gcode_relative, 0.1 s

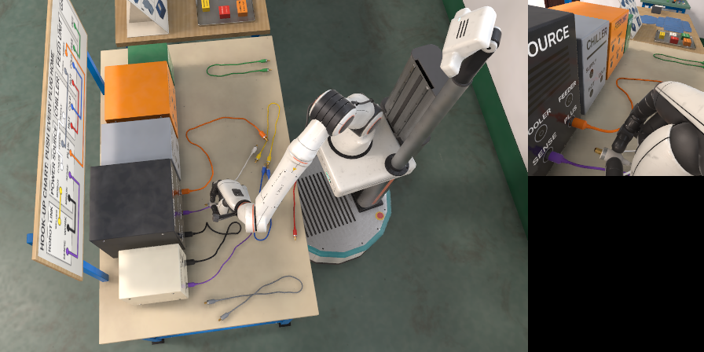R 625 67 122, 46 -10 -88, -21 -98 1, 0, tips 25 51 155, 26 80 157, 9 65 89, -14 62 79, -32 59 72. Base. Camera 660 605 1683, -15 -35 -93, -94 33 3

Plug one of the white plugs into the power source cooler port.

G91 G1 X5.5 Y-2.5 Z-1.5 A0.0 B0.0 C0.0 S0.0
